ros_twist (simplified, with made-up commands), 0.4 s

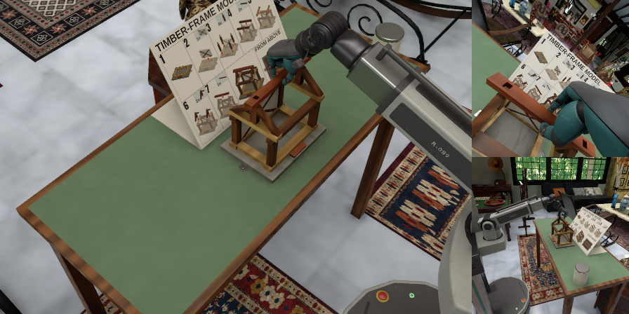R 674 -161 250, 0 0 -100, 97 -26 0, 3, tips 15 30 121, 16 63 122, 7 33 70, -8 28 65, -17 31 57. Base. Camera 333 817 1188, 27 -57 -78, -90 -43 0

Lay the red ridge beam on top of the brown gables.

twist: {linear: {x: 0.000, y: -0.001, z: -0.005}, angular: {x: 0.00, y: 0.00, z: 0.00}}
gripper: {position: 0.000}
thumb: {thumb_x: 0.000, thumb_y: 0.000, thumb_z: 0.000}
index: {index_x: 0.000, index_y: 0.000, index_z: 0.000}
middle: {middle_x: 0.000, middle_y: 0.000, middle_z: 0.000}
ring: {ring_x: 0.000, ring_y: 0.000, ring_z: 0.000}
little: {little_x: 0.000, little_y: 0.000, little_z: 0.000}
cmd_vel: {linear: {x: 0.000, y: 0.000}, angular: {z: 0.000}}
